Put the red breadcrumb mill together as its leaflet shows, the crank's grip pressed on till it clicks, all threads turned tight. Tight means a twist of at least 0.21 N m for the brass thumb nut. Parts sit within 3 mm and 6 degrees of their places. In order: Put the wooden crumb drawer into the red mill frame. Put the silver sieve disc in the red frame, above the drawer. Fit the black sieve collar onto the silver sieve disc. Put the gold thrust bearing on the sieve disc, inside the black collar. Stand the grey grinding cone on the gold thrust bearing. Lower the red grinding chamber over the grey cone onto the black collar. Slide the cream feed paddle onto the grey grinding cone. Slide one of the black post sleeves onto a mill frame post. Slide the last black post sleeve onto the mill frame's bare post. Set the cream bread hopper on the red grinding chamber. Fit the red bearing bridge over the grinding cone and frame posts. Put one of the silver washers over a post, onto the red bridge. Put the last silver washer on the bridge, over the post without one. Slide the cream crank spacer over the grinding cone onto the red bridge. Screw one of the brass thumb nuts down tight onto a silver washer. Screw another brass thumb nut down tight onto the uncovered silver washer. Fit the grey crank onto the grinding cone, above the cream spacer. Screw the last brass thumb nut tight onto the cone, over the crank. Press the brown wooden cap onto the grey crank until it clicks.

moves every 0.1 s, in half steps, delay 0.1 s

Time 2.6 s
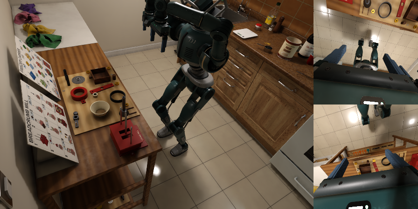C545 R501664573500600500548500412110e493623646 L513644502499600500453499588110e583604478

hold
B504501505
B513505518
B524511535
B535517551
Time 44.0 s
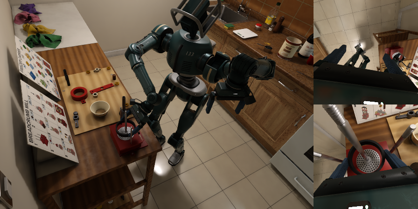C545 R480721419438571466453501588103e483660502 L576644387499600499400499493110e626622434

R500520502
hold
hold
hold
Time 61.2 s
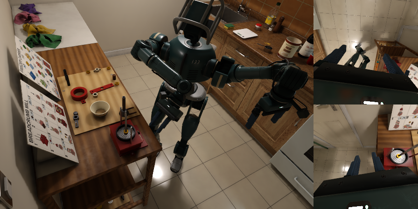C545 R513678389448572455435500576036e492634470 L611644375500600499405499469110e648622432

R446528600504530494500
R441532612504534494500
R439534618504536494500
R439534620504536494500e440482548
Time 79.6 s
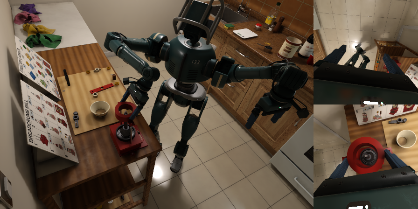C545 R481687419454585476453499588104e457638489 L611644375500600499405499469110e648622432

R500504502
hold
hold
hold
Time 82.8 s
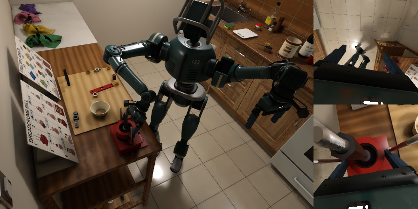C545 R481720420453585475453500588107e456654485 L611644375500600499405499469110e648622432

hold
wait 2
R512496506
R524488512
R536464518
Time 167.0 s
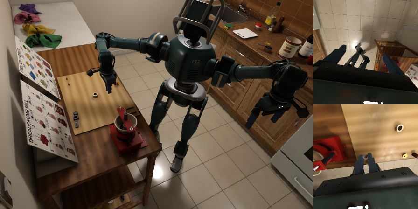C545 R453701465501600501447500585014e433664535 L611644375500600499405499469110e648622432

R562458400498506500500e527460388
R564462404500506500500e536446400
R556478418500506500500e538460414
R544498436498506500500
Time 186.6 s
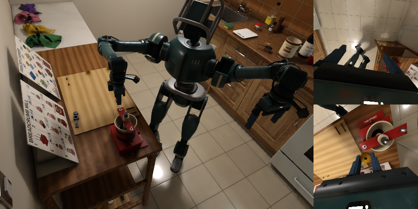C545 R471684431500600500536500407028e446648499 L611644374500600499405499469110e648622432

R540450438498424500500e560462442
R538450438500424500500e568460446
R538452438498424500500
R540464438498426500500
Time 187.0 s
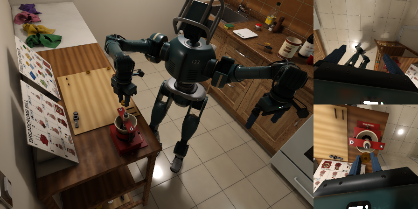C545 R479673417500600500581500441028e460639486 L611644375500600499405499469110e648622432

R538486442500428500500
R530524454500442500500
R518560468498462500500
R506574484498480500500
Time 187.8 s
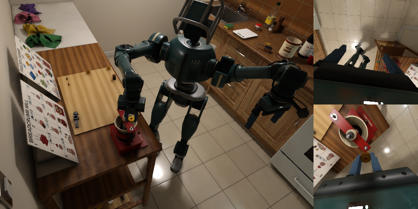C545 R488685403501600499600499496028e471646475 L611644375500600499405499469110e648622432

R498540500
R500520500
hold
hold
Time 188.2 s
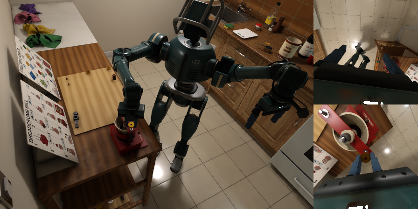C545 R488695403501600500600499496028e468651475 L611644375500600499405499469110e648622432

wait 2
R500502502498500500500
R502508504
R500512504
R500510500
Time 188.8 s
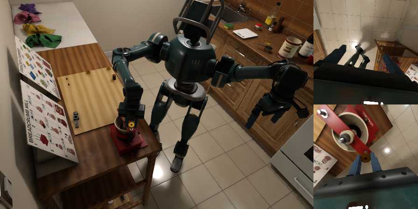C545 R489695403501600499600499496028e467651475 L611644375500600499405499469110e648622432

R500506500
hold
R500500500
hold
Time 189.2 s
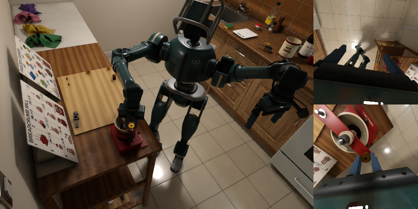C545 R488697404501600499600499496028e467652476 L611644375500600499405499469110e648622432

hold
R502504500
R502508500
R500512500
R500512500500508500500
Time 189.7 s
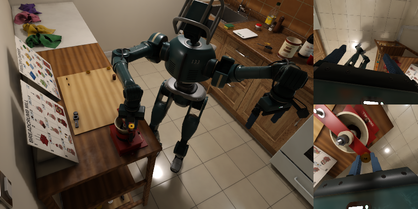C545 R489698403501600499600499496028e467652475 L611644375500600499405499469110e648622432

R500506500500548500500
R500502500500592500500
R500502500500612498500
R500502502500616498500e500486504
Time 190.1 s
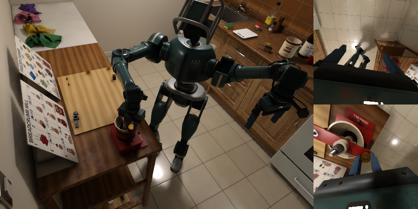C545 R488699403500600499588499453027e467653475 L611644375500600499405499469110e648622432

R500502502500618498500
R500502502498620498500
R500502502498618498500
R500502502498618498500
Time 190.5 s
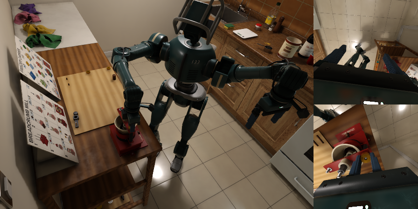C545 R488699404500600499520499402027e467650476 L611645374500600499405499469110e648622432

R500502502498618498500
R500502502498618498500
R500502502498616498500
R500502502498618498500
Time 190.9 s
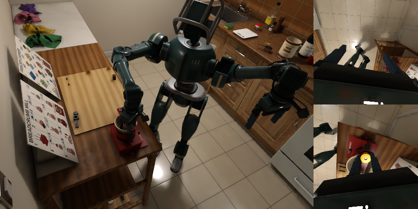C545 R488699404500600499438499421027e467649476 L611644374500600499405499469110e648622432

R500500502498618498500
R500500504498618498500
R500500504498618498500
R502500502500618498500e502486504
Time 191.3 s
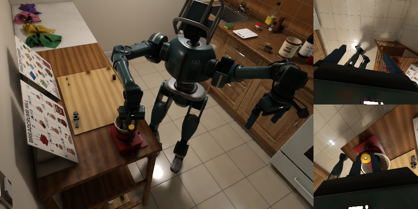C545 R489699404500600498400500497027e467648476 L611645374500600499405499469110e648622432

R502500502500618498500
R502500502500616498500
R502500502500618498500
R502500502498618498500
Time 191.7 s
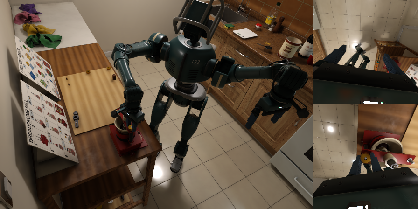C545 R489699404500600499433501575027e468645477 L611644374500600499405499469110e648622432

R502500502498616498500
R502500500498618496500
R502500500498618496500e504486504
R502500500498618498500
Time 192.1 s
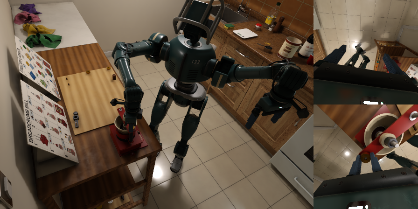C545 R489699404500600499515501599027e469644476 L611644375500600499405499469110e648622432

R500500500498618498500
R500500500498610498500
R500500500498568498500
R500500500498526500500
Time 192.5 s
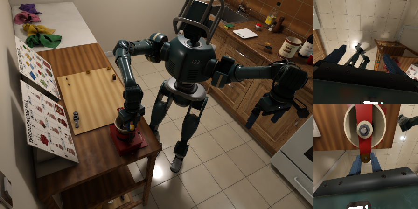C545 R489699404500600499582500558027e471641477 L611644375500600499405499469110e648622432

hold
hold
R500500500498500500510
hold
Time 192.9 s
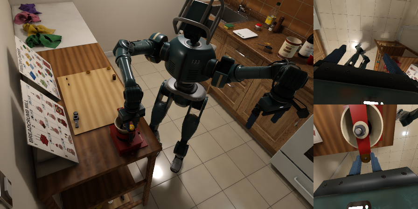C545 R489699404500600499584500554027e471640477 L611644375500600499405499469110e648622432

hold
hold
R500500500500492500500
R500500500500452500500
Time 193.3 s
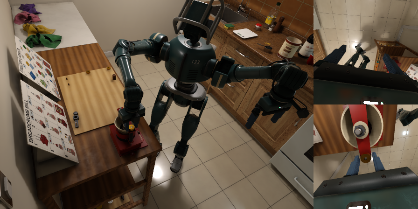C545 R489699404500600499584501554037e471640477 L611644375500600499405499469110e648622432

R500500500500410500500
R500502502500390502500
R500500500500388502500
R500500500500386502500
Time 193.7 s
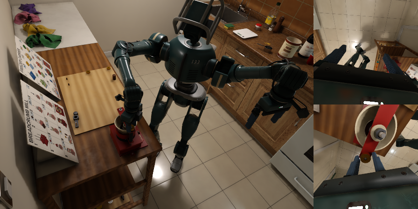C545 R489699404500600498534501594037e469642477 L611644375500600499405499469110e648622432

R498500500500386502500
R500500500500386502500
R500500500500386502500
R500502500502386502500
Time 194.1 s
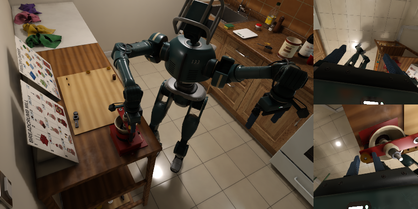C545 R489699404500600498453502588037e468645477 L611644375500600499405499469110e648622432

R500500500502386502500
R502500500500386502500e498504500
R500500500500386500500
R500500500500386500500
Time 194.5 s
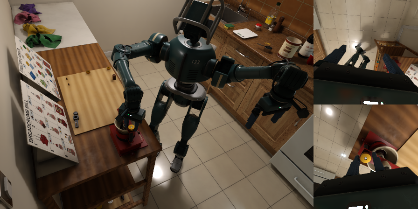C545 R489699404500600498403500523037e468647476 L611644375500600499405499469110e648622432

R500502500500386502500
R500500500500386502500
R500500500500386502500
R500500500500386502500
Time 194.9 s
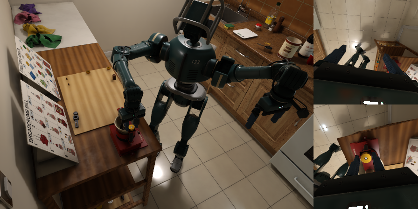C545 R489699404500600498418499442037e467649476 L611644375500600499405499469110e648622432

R500500500502384502500
R500500500502386502500
R502502500500386500500
R500500500500386500500
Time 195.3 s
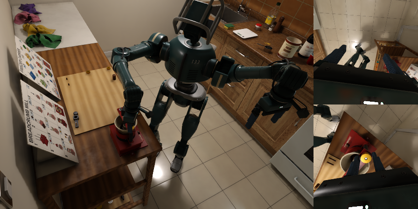C545 R489699404500600498489498401037e467651476 L611644375500600499405499469110e648622432

R498500500500386502500
R500500500500386502500
R500500500502386502500e502500500
R500500500502386502500
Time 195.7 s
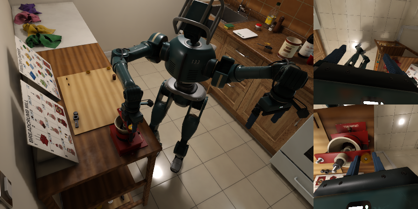C545 R489699404500600498568498426037e466652476 L611644375500600499405499469110e648622432

R500500500500394502500
R500502500500434500500
R500500500500476500500
hold
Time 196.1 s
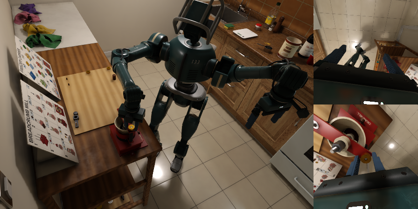C545 R488699404500600498598499478037e466653476 L611644375500600499405499469110e648622432

hold
R500500500500500500463
hold
hold
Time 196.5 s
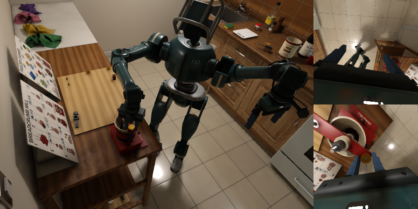C545 R489699404500600498598499479031e466653476 L611644375500600499405499469110e648622432

hold
R500500500500508500500
R500500500500548500500
R500500500500590498500
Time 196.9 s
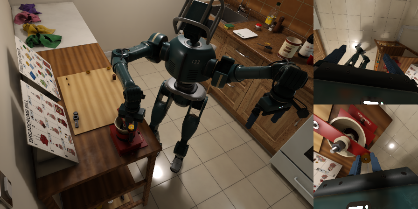C545 R489699404500600498596499473027e466653476 L611644375500600499405499469110e648622432

R500500500500610498500
R500500500500614498500
R500500500498612498500
R500500500498612498500e500488504
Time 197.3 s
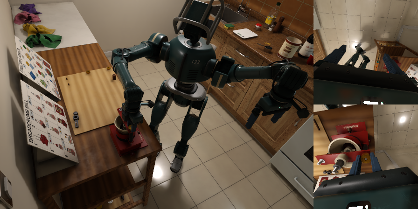C545 R489699404499600499547499412027e467652476 L611644375500600499405499469110e648622432

R500500500498614496500
R500500500498616498500
R500500502498616498500
R500500502498614498500
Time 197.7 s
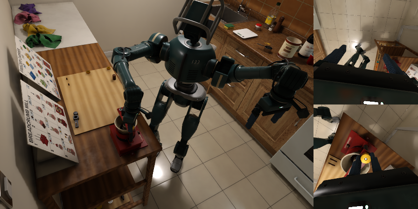C545 R489700403500600499465499406027e467650476 L611644374500600499405499469110e648622432

R500500502498614498500
R500500502498614498500
R500500502498614498500
R500500502498614500500
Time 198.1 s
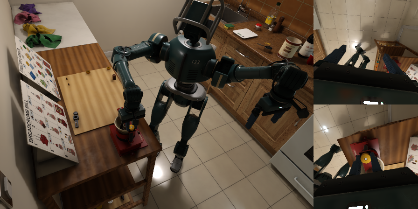C545 R489700403500600499407500464027e467649476 L611644374500600499405499469110e648622432

R500500504500614500500e500488506
R500500504500614498500
R500500504498614498500
R502500502498614498500
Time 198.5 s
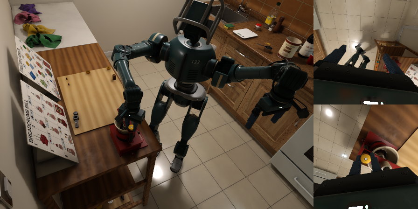C545 R488700403500600499411501546027e468647476 L611645374500600499405499469110e648622432

R502500502500612498500
R502500502500614496500e504484504
R502500502498614496500
R502500502498614498500
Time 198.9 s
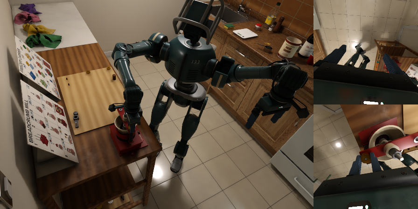C545 R488700404500600499475501597027e469645476 L611644375500600499405499469110e648622432

R502500502498614498500
R502500500498614498500
R502500500498614498500
R502498500496604498500
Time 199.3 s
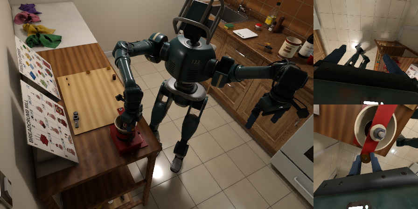C545 R488700404500600500556501583027e470642477 L611644375500600499405499469110e648622432

R502498500496568498500
hold
hold
hold
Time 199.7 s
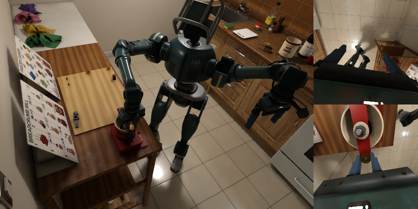C545 R489700404500600499584500554027e470641477 L611644375500600499405499469110e648622432

R500498500498500500510
hold
R500500500
hold
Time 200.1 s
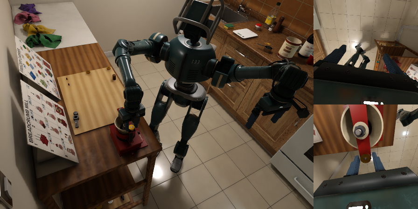C545 R489699404500600498584501554037e470640477 L611644375500600499405499469110e648622432

R500502500500474500500
R500500500502430500500
R500500500502398502500
R500500500500386502500
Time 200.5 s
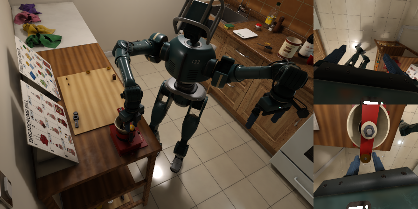C545 R489700404500600499561501579037e470641477 L611644375500600499405499469110e648622432

R500502500500386502500
R500500500500386502500
R500500500500386502500
R500500500502386502500
